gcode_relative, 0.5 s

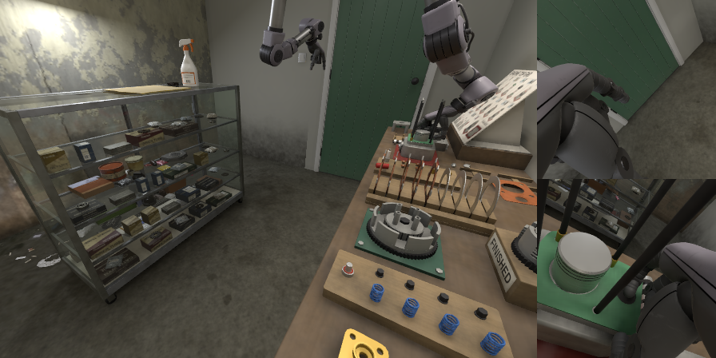R 315 -357 868, -8 1 -100, -9 100 2, 24, tips 15 19 109, 23 73 110, 5 43 68, -11 41 62, -27 38 55. L 430 315 1120, 0 0 -100, -100 0 0, 71, tips 15 12 123, 26 -104 124, 5 -44 75, -11 -40 66, -27 -38 60. Base. Camera -809 -550 1143, 62 64 -46, 72 -70 1

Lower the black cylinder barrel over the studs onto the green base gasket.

T1 G91 G1 X3.2 Y1.5 Z26.4 A-0.5 B-0.1 C-2.0 S22.7
T1 M100 (index) -0.2 -2.0 -0.3
T1 M100 (middle) 0.0 -0.6 2.7
T1 M100 (ring) 0.3 1.0 1.9
T1 M100 (little) -0.5 0.2 2.1
T2 G91 G1 X0.0 Y0.0 Z0.0 A0.0 B0.0 C0.0 S71.5
